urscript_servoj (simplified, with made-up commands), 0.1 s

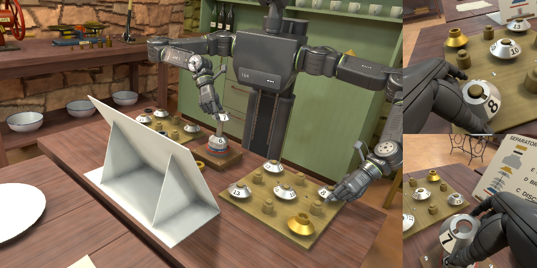R joints 83 44 -87 121 63 -48 76, 463 4 937, -18 50 -85, 94 34 -1, 45, tips 13 0 105, 13 78 106, 6 38 52, -9 35 47, -18 35 43. L joints 84 84 -116 86 150 -32 -37, 463 422 793, -5 -53 -85, -100 9 0, 58, tips 12 9 104, 12 -87 104, 5 -37 62, -8 -34 55, -18 -33 50. Torso joints 649. Base. Camera 1342 441 1346, -78 -45 -45, -53 84 8
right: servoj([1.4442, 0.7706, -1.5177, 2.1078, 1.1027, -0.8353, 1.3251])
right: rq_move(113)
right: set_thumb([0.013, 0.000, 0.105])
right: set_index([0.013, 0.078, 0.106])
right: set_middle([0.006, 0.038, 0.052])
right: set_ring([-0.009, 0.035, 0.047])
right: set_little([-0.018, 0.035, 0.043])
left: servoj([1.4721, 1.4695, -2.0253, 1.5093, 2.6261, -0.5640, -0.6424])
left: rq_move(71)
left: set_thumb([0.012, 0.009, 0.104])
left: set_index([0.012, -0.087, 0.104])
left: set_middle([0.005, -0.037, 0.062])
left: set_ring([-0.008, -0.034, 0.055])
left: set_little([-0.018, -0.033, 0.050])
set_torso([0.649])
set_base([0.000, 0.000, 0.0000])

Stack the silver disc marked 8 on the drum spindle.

right: servoj([1.4406, 0.7735, -1.5192, 2.1096, 1.0986, -0.8328, 1.3248])
right: rq_move(160)
right: set_thumb([0.013, 0.010, 0.106])
right: set_index([0.013, 0.067, 0.107])
left: rq_move(70)
left: set_index([0.013, -0.087, 0.105])
